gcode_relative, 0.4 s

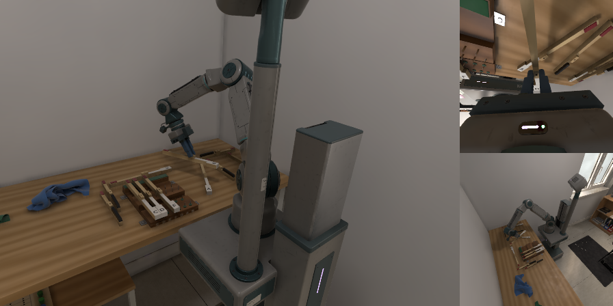R 501 -33 126, -45 -24 -86, 47 -88 0, 11. Base. Camera -475 560 649, 70 -58 -41, -62 -78 5

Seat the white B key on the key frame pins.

G91 G1 X-45.3 Y55.3 Z-0.9 A0.2 B0.0 C-15.6 S0.0
